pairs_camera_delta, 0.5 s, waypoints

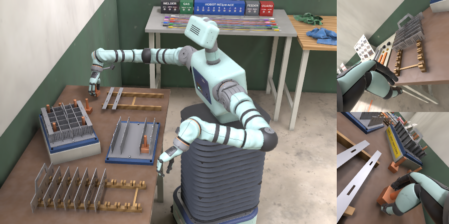R -401 -107 2213, 0 86 52, -36 48 -80, 32, tips 12 15 105, 18 60 106, 3 60 105. L -13 229 1525, -8 87 48, 83 -22 52, 14, tips 12 -26 105, 17 -52 106, 4 -53 106. Base. Camera 1105, 0 -85 -52

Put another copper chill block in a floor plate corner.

R: position x=+47 y=-43 z=-81 rotation rx=+0.0 ry=-0.6 rz=-0.6 grip=-15 thumb thumb_x=+2 thumb_y=+21 thumb_z=-5 index index_x=+0 index_y=-14 index_z=-3 middle middle_x=+0 middle_y=-7 middle_z=-2 | L: position x=+1 y=+0 z=+0 rotation rx=-0.2 ry=+0.3 rz=-0.2 grip=-1 thumb thumb_x=+0 thumb_y=+0 thumb_z=+0 middle middle_x=+0 middle_y=+0 middle_z=+0 | base forward=+0 left=+0 turn_left=+0.0
